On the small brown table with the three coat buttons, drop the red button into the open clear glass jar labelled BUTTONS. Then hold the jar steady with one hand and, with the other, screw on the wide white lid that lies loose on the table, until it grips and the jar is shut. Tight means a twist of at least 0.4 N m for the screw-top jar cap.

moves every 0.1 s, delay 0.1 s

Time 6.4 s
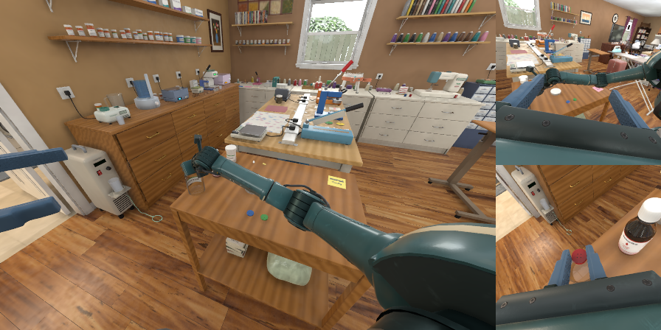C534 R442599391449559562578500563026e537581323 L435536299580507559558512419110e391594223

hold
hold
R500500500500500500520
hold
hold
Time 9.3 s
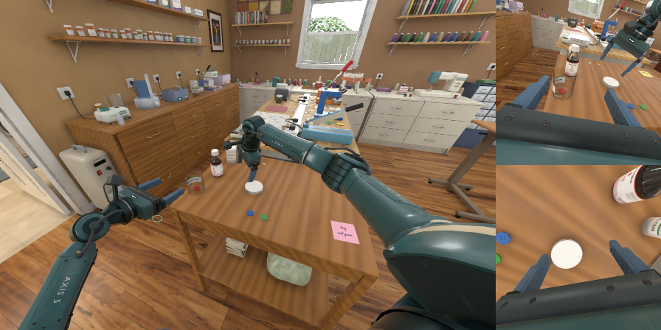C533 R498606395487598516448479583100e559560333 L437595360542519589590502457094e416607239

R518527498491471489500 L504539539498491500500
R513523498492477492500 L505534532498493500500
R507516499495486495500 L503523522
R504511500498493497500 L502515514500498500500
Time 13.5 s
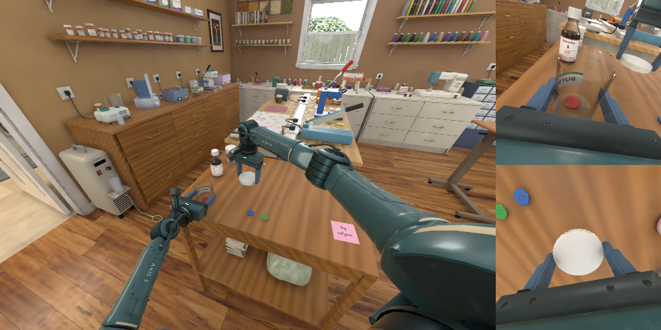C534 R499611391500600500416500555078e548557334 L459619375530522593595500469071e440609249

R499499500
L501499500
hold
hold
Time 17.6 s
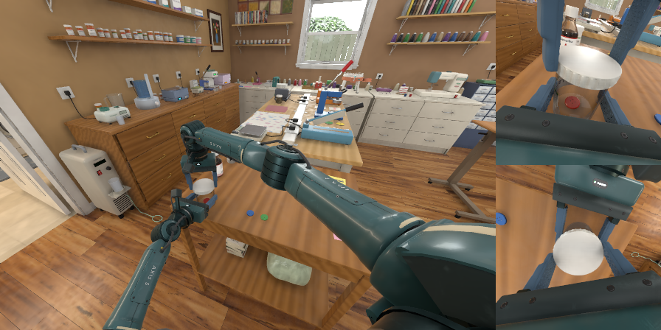C533 R458605371500600500401500486078e521552328 L459619374531522593595500469071e440609249

R500504500500545500500
R501504500500548499500
R501504500500548499500
R501504500500549500500
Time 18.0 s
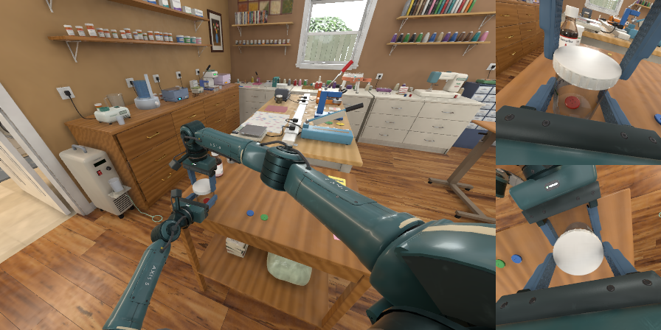C533 R458606371500600500416500554078e520553328 L459619374531521593595500469071e440609249

R501503500500548500500
R501503500500549499500
R501503499500549499500
R501503499500549499500
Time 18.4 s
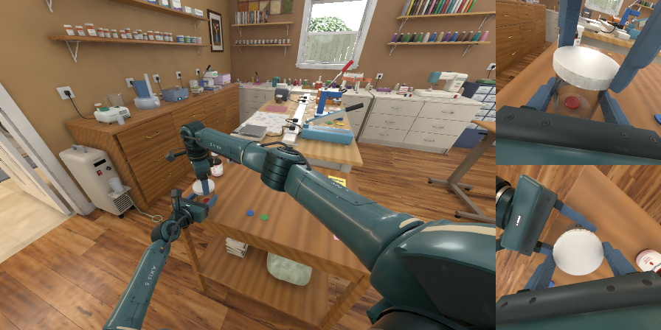C533 R458606371500600501461499592078e521553328 L459619374531521593595500469071e440609249

R501503499499549499500
R501503499499548499500
R501503499499549499500
R501502499499549499500
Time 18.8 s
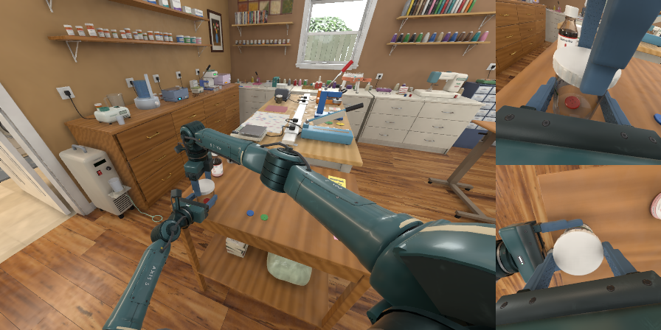C533 R458606371500600501529499596078e520554328 L460619374531522593595500468071e440609249

R501503499499549499500
R501503499499548499500
R501503498499548499500
R501503498499549500500
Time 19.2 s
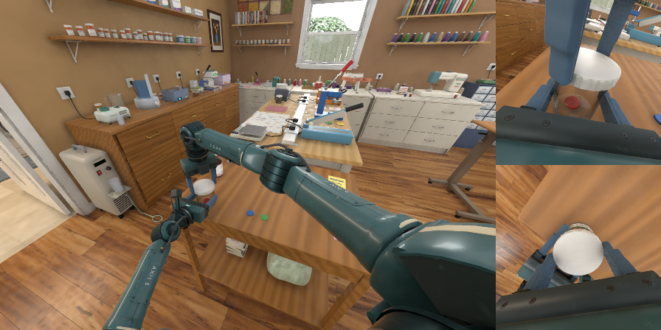C533 R458606371500600501588500548078e520555327 L460619374531522593595500468071e440609249

R501503498499549500500
R501503498499548500500
R500504498499548499500
R500504499499549500500
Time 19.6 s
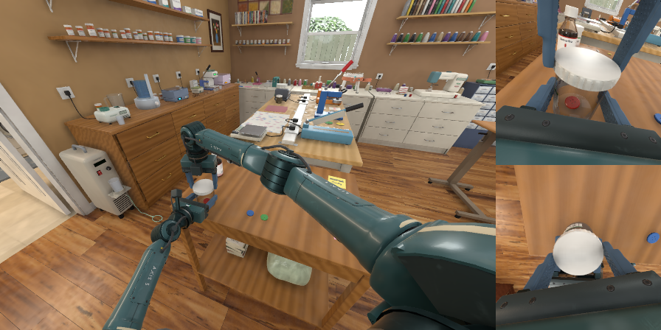C533 R459606371500600501599500490078e521555327 L460619374531522593595500469071e440609249

R500504499499548500500
R500503499499548500500
R500503499499544500500
R500504499499536500500
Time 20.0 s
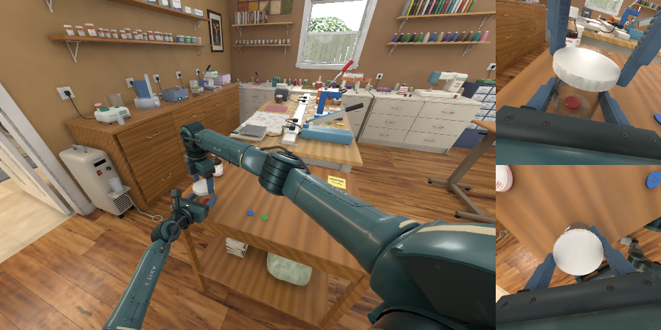C533 R458606371500600501571501430078e520556327 L459619374531522593595500468071e440609249

R500504499499529500500
R500503499499523500500
R500504499499517500500
R500504499499513500500
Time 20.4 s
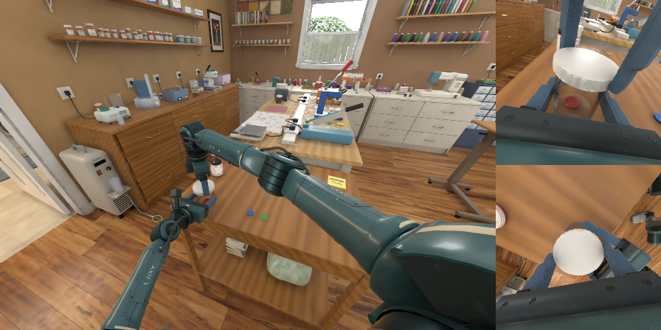C533 R458606371500600501541501409078e520556327 L459619374532522592595500467071e439609249

R500504499499510500500
hold
hold
R500500500500500500500
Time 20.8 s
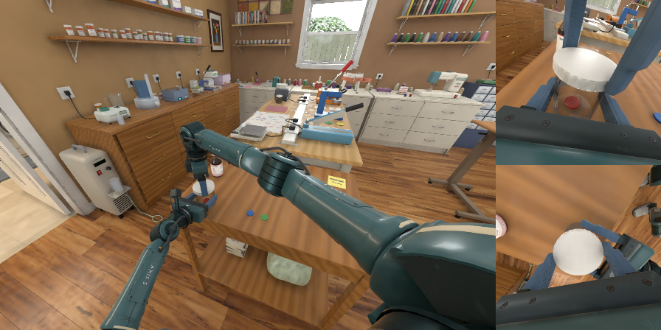C533 R458606371500600501533501406078e519556327 L459619374532522592594500467071e439609249

hold
hold
hold
R500500500500500500500
hold
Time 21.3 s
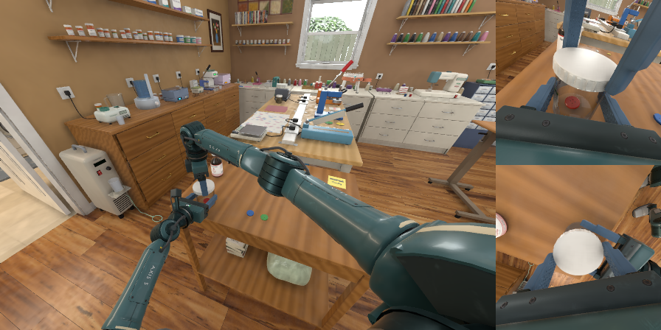C534 R459606371501600501534501406078e519556327 L459619374531522592595500468071e440609249

hold
hold
hold
R500500500500501500519
hold
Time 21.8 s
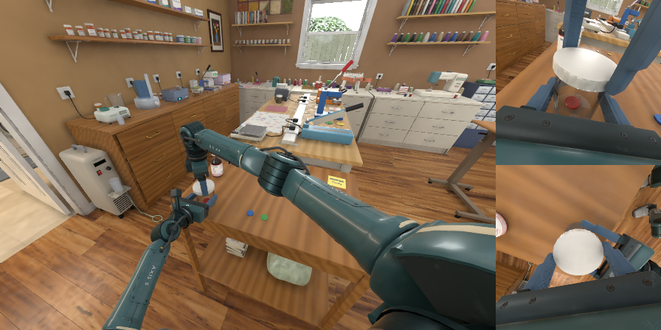C534 R459606371501600501534501406078e520556327 L459619374531522593595500468071e440609249

hold
hold
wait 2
R500498499
R500494499500502500500
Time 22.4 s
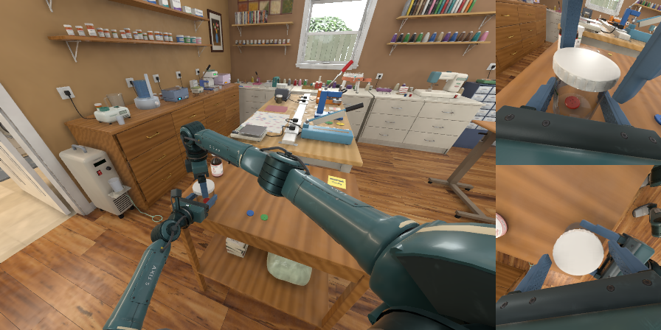C534 R459606371501600501534501406097e519556327 L459619374530522593595500469071e440609249

R501484498500503501500
R503471497502502503500
R505463495507501506500
R507463493512500509500
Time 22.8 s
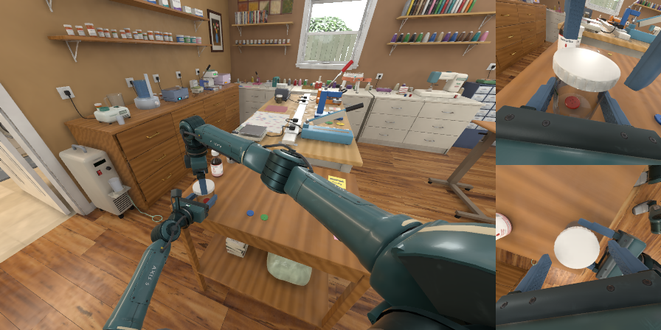C534 R459597370498600503531504405097e526555330 L459619374531522593595500469071e440609249

R507469491514500510500 L499499501
R505478493513500510500 L498499503
R503488496509500507500 L496499505
R501496499504500504500 L493499508
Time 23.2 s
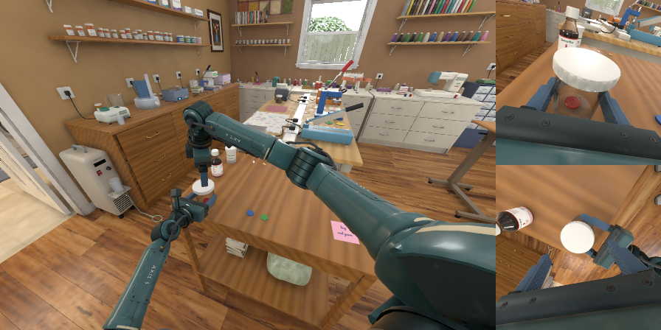C533 R462586367483596522529526408097e540557333 L459619375530522593595500469071e440609250

R500499499501500501500 L489498512
R500500500 L486498516
L485499518
L485500518
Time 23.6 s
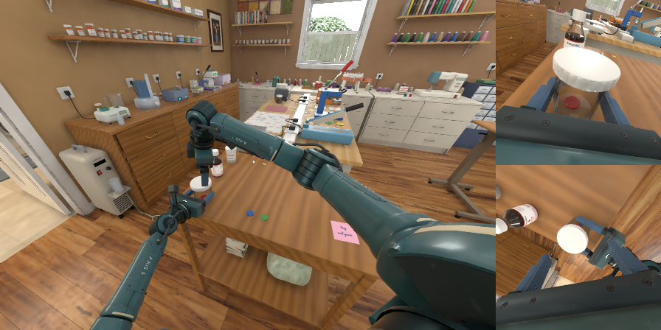C534 R462585367482595524528528408097e541557333 L454618381531521593595500469071e435604256

L485501517
L487501514
L491501511
L494501508
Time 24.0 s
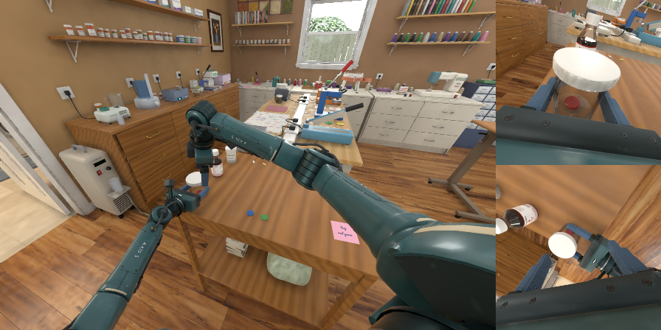C534 R462585367482595524528528408097e541557333 L449618387531521593595500469071e433598262

L496501504
hold
hold
hold
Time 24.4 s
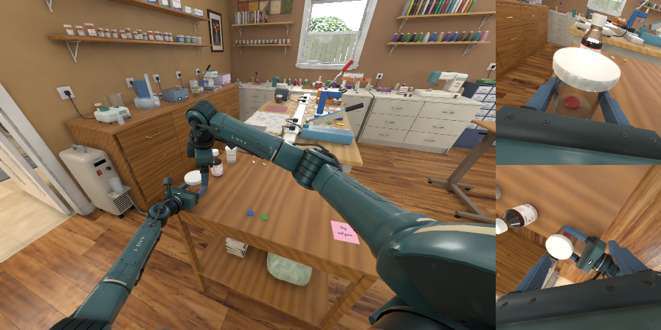C534 R462585367482595524528528408097e541557333 L447619389531521593595500469071e433597263

L500500500500500500524
hold
hold
hold
hold
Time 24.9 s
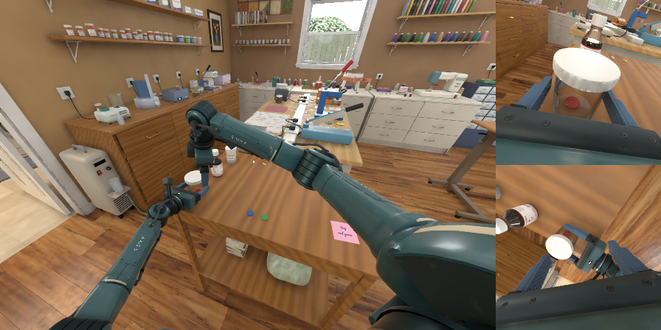C533 R462585367482595524528528408097e541557333 L447619389531521593595500469091e433597264

hold
L499500498
L498500495
L496499488
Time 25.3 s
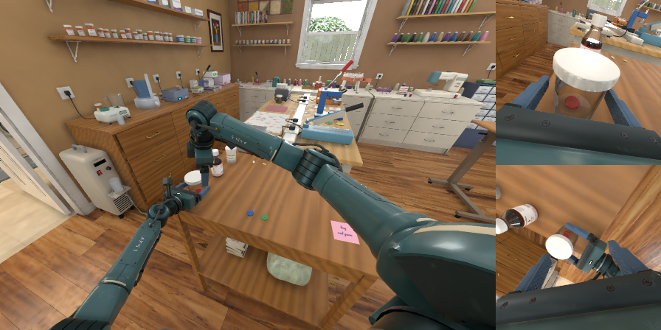C534 R462585367482595524528528408097e541557333 L447619388531521593595500469095e433597263

L493497479
L490494471
L488490464
L488486463e489520464
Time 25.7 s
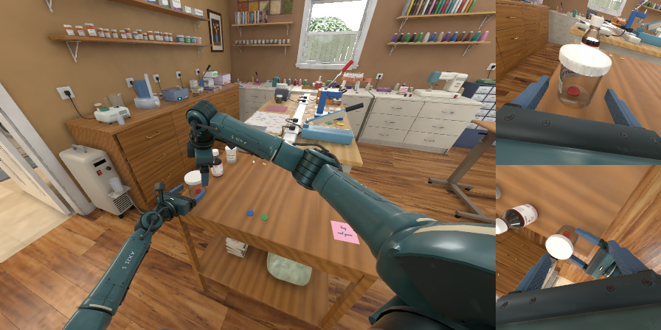C533 R462585367482595524528528408097e541557333 L444617379530522593595500469095e428603255

L489485468
L492486476
L495489485
L497493491
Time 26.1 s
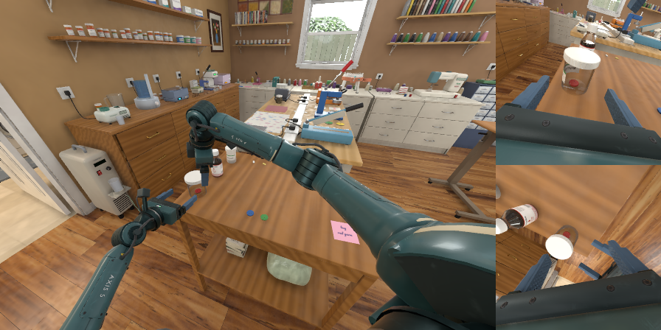C533 R462585367482595524528528408097e541557333 L440611367530522593595500469095e424609242

hold
hold
hold
hold
